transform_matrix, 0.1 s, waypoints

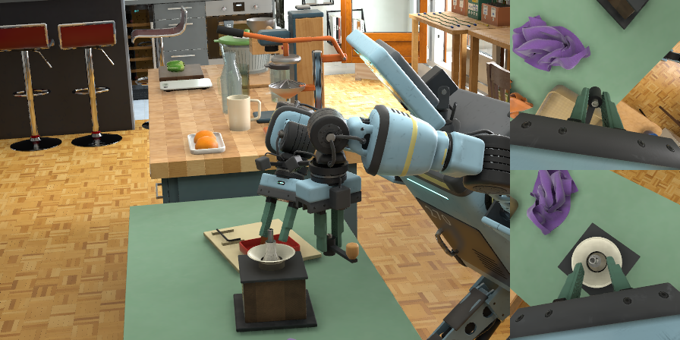R 605 55 961, 43 25 -87, 51 -86 1, 40. L 613 330 1041, 1 -1 -100, -99 -14 -1, 22. Base. Camera 1257 1610 1626, -35 -89 -30, -92 38 -4
right matrix: 0.746 0.509 0.429 0.605 0.445 -0.861 0.248 0.055 0.495 0.006 -0.869 0.961; gripper: 0.040
left matrix: 0.137 -0.991 0.006 0.613 -0.991 -0.137 -0.008 0.330 0.008 -0.005 -1.000 1.041; gripper: 0.022
base: 0.000 0.000 0.000

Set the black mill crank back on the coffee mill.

right matrix: 0.835 0.374 0.404 0.586 0.296 -0.924 0.242 0.030 0.464 -0.082 -0.882 0.996
left matrix: 0.127 -0.992 0.009 0.613 -0.992 -0.127 -0.011 0.329 0.012 -0.008 -1.000 1.042; gripper: 0.000
base: 0.000 0.000 -0.001
